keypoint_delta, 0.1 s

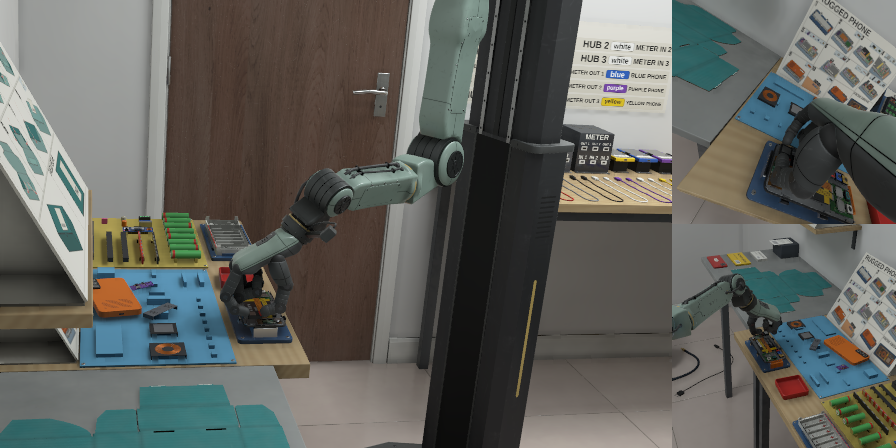R -88 669 1593, 2 99 -12, -99 0 -15, 8, tips 23 37 129, 25 75 131, 8 54 76, -13 52 68. Camera 705, 3 29 96, 100 -9 0

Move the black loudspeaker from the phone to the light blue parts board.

R499498500493499498509499500t501514494i502486493m500500500r500500500
